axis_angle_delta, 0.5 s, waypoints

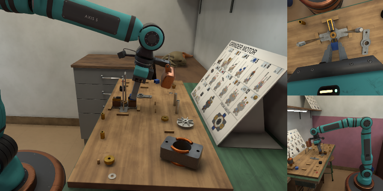R 602 190 76, -26 -2 -97, -22 97 4, 20. Camera 807 -484 357, -22 90 -38, 97 25 2

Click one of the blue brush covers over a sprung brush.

position: 0.0 -0.1 -0.3; rotation: -0.99 -0.11 0.00 2.0; gripper: 0.9
